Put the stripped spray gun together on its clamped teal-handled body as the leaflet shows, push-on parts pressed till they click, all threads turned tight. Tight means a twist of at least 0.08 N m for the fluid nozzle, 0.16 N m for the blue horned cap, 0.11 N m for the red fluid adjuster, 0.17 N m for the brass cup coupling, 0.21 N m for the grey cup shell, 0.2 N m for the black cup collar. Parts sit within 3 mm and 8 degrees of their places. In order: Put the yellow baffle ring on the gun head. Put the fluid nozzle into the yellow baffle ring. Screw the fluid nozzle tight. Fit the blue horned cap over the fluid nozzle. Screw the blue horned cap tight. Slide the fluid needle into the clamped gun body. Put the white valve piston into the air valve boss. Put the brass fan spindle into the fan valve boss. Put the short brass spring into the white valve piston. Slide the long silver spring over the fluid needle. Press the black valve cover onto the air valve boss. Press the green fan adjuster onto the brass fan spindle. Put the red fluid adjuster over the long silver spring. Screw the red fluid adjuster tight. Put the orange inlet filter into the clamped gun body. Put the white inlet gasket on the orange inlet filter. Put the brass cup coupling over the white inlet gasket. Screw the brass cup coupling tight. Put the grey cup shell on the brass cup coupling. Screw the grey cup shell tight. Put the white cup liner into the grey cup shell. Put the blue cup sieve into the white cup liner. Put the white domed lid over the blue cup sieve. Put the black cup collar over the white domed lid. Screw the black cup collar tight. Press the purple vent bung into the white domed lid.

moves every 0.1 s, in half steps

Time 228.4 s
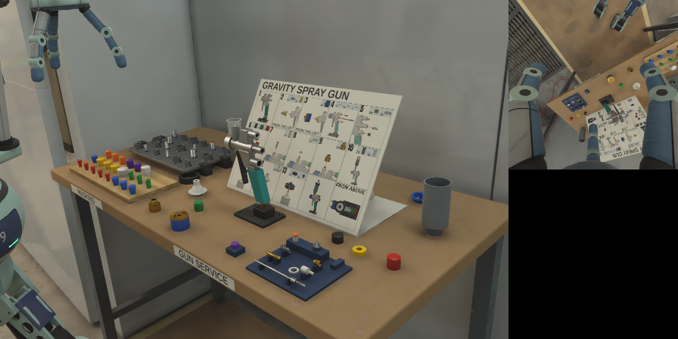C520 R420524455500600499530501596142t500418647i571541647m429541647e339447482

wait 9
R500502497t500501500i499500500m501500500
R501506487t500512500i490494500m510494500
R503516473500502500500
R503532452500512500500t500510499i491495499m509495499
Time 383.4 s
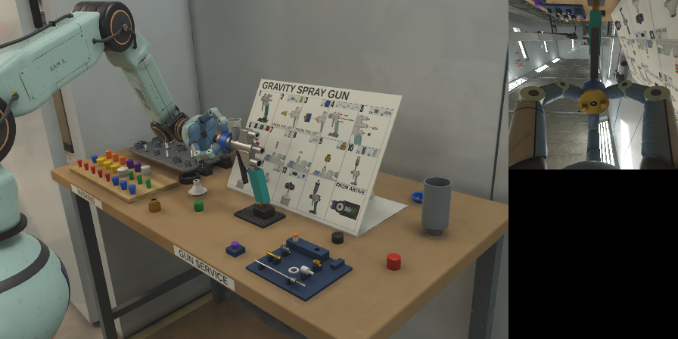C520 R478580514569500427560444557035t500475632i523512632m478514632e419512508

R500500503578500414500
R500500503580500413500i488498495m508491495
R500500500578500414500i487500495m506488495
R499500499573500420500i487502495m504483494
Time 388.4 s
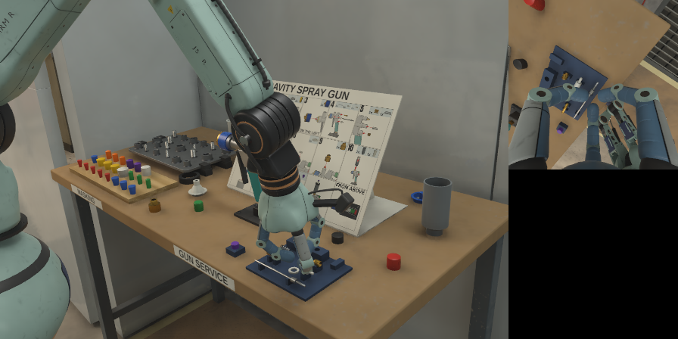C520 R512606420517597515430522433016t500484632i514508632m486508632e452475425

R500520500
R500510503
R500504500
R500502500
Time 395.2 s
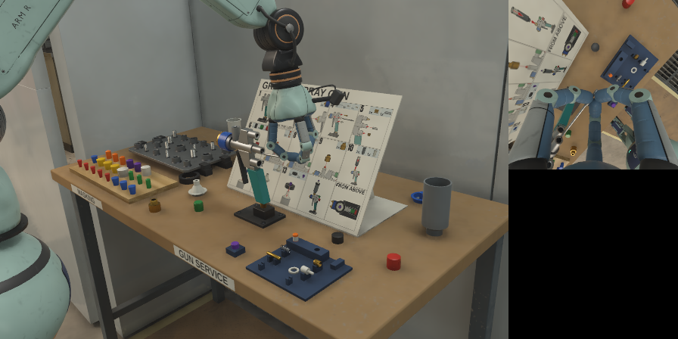C520 R517580472511599491433501426001t500491633i510505634m497505630e441470453

R493502505
R495502503
R497500503
R499500501
R500500500
R501502499
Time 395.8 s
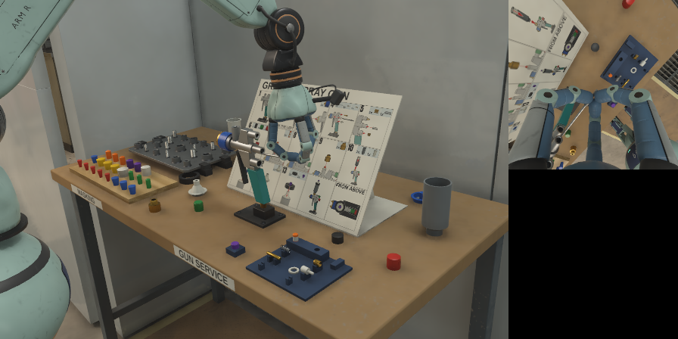C520 R517580472511599491433501426001t500491633i509505634m497505630e441470453

R505502494503500503500t500507494i488493490
R509502492506500505500t500505496i491495493m502496498
R509504492509502508500
R505504494509502508500
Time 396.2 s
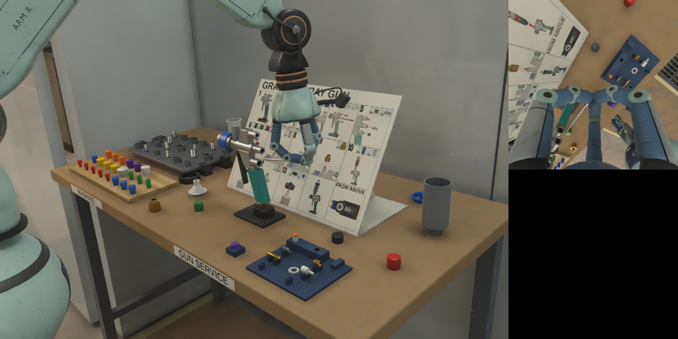C520 R518581470507600495433501426001t500490633i508505633m496505630e443472451

R503502497507502507500m503496497
Rt500504498i494497496m502498499
hold
R500500500
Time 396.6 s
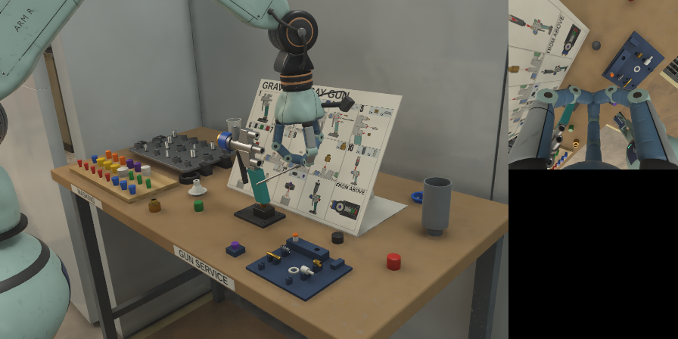C520 R518581470504600498432502427000t500491633i508504633m495504631e445472451

hold
hold
hold
R500500500507506501500
R501500499516514503500
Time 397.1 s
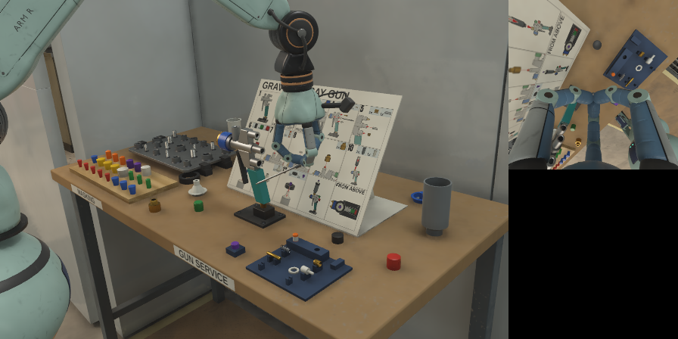C520 R518581470504600502429504429000t500492633i508504633m495504631e445472450

R503500497527522508500
R503500497536530511500
R503498497542536513500
R503498497544536517500t500505497i493496495m504497497
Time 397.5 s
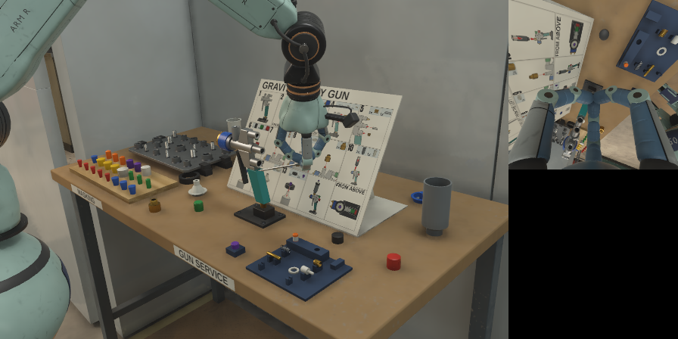C520 R518581470498596528414513450000t500492633i508504633m495504631e447473444

R504498498538530517500t500505496i492496494m505496496
R504498498529524515500t500506496i491495493m506496496
R503500500522516511500t500507495i490494492m507495495
R501500499515510508500t500504497i493496495m504497497
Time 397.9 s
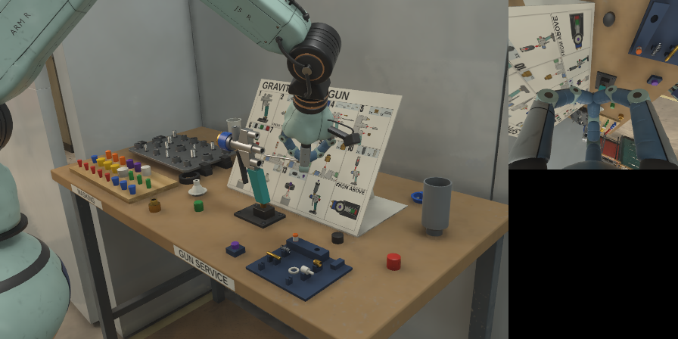C520 R519581471495588547406512467000t500492633i508504633m495504631e451475439

R501500499509506505500t500505496i492496493m505496496
R500500500504504504500
Rt500506496i491495493
R500500500501502501500
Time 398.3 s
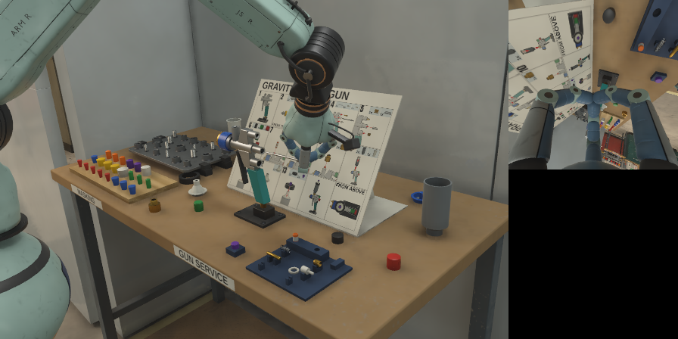C520 R519581471494586550405510470000t500492633i508504633m495504631e452476438

hold
hold
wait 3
R495500503
R489500506499500499500
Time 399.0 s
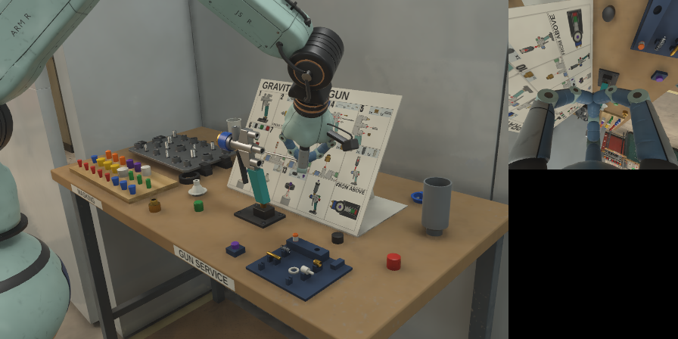C520 R518581471494586550405510471000t500492633i508504633m495504631e452476438

R489498509
R488500511
R488500511
R491500510
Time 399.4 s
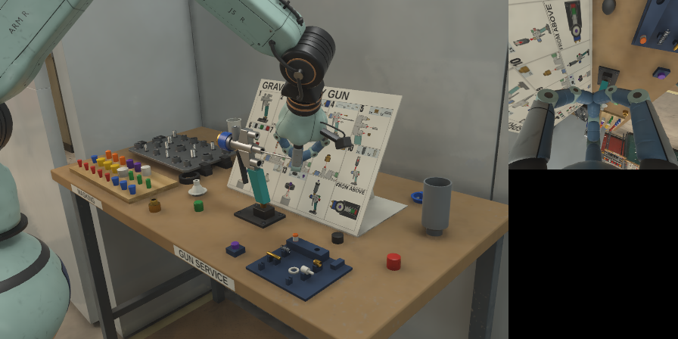C520 R516580473494587550405511471000t500492633i508504633m495504631e450474439

R491500510
R491500510
R491500510
R491500510
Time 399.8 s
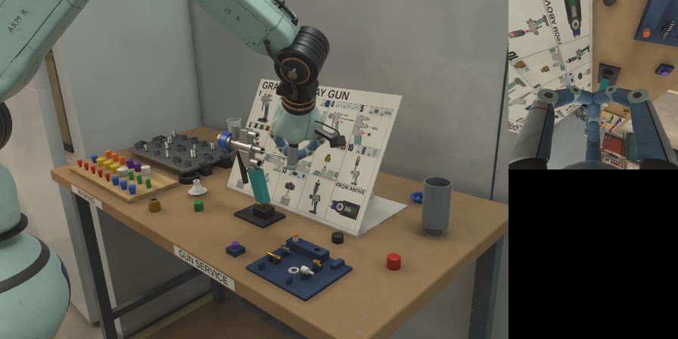C520 R514581476494587550405511471000t500492633i508504633m495504631e449473440

R492500509
R493500507
hold
hold
hold
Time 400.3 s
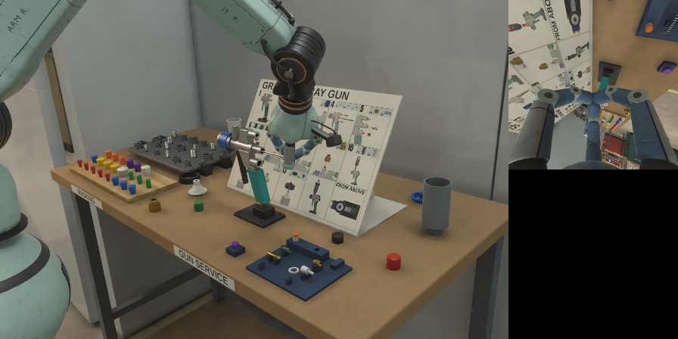C520 R512581477494587550405511471000t500492633i508504633m495504631e448473441

R496500504
R491500510
R489500512501500499500
R489500512504500498500
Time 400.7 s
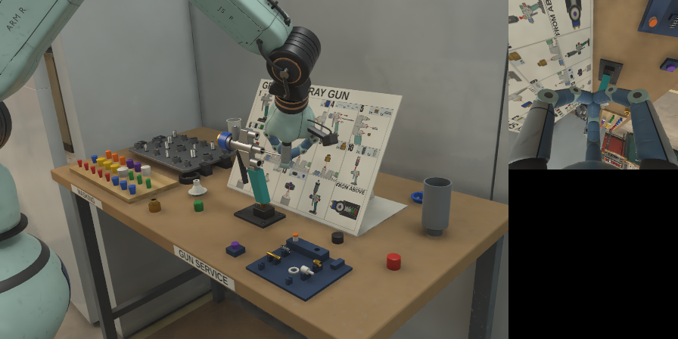C520 R511581479495586550405512471000t500492633i508504633m495504631e447472442

R485500514511498491500
R481500518517498483500
R477500520521500479500
R477500520523500477500
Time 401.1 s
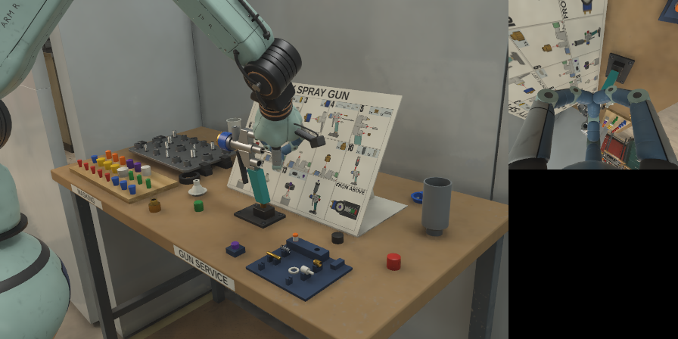C520 R506580483505579561408527472000t500492633i508504633m495504631e444469441

R480502517519500479500
R484500515515502484500
R484500515
R485500514
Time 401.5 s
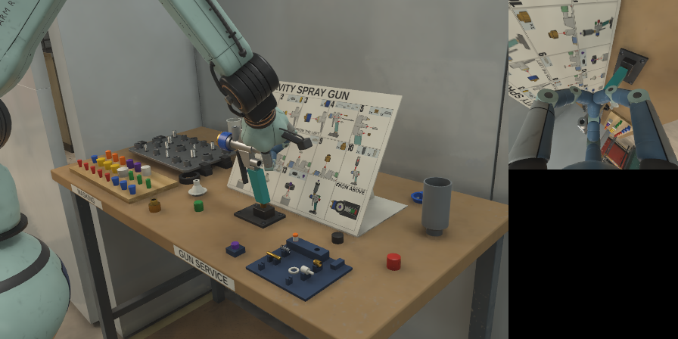C520 R503580487512573568411538476000t500492633i508504633m495504631e441467441

R489500512
R493500507
R496500504
hold
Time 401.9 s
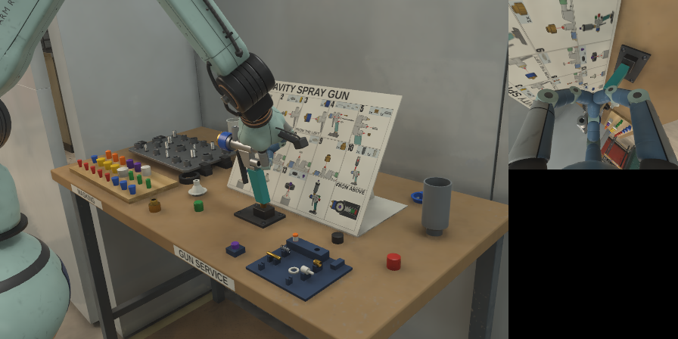C520 R502580488512573568411538476000t500492633i508504633m495504631e440467442

hold
hold
R497500503
R493502507
R493502507
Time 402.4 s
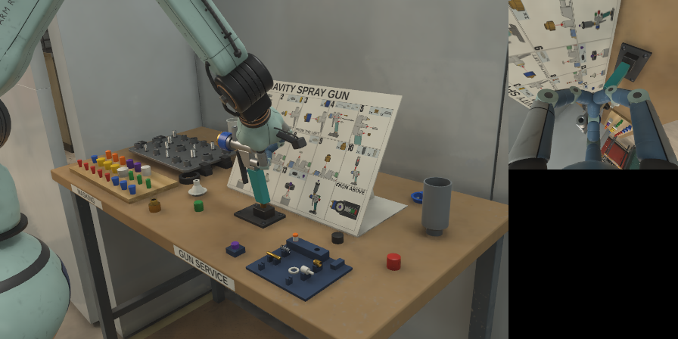C520 R501581489512573568411537476000t500492633i508504633m495504631e440466442

R496500504499500499500t500504497i493497495m504497497
Rt500501499i497499498m501499499
R501500499t500499500i501500500m499501500
R505496491t500497500i503502500m497502500
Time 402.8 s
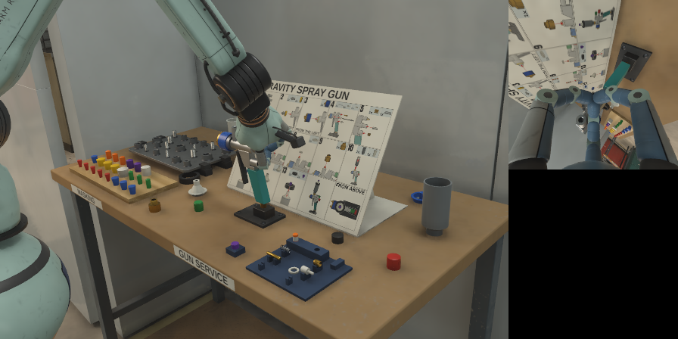C520 R501581489512573567411538475001t500491633i508504633m494504631e440466443

R507492483t500496500i503502500m496502501
R513490477t500489500i509506500m489506501
R515492474500498500500m490505501
R513494479497496500500m492504501
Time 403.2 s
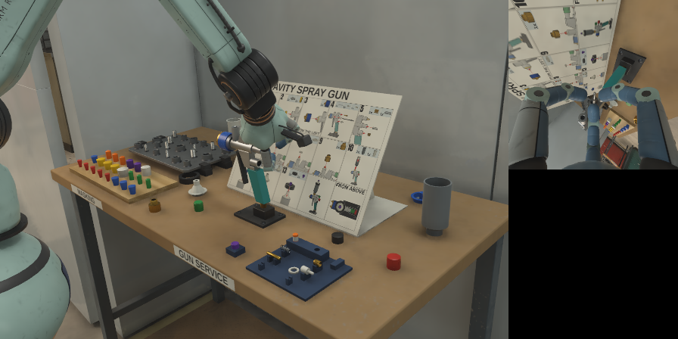C520 R503579484512573567411538475021t500480633i516509633m485509632e440466441

R508496488491490498500
R506498500478474491500
R503500505465456488500
R505500510457438489500
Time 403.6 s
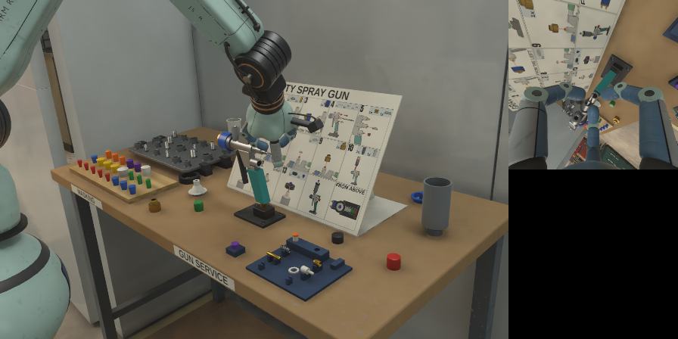C520 R504579484502584554424536446025t500479633i518510633m483510632e440466442

R506500511453426490500
R505500510457426494500
R505500507463434499500
R503502505475452502500
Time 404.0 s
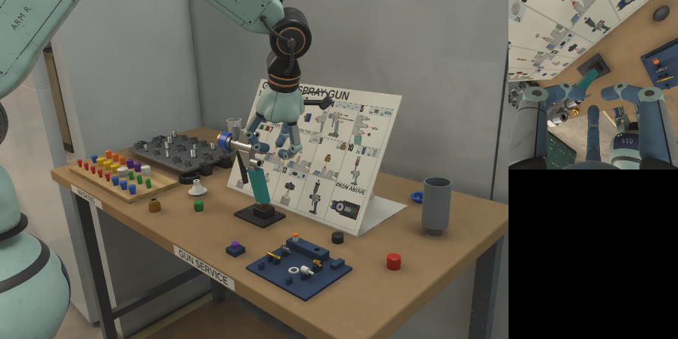C520 R505579485485596523464516408025t500479633i518511633m483510632e444471449

R502504504485472502500
R497508503493488502500
R496510504
R497508503
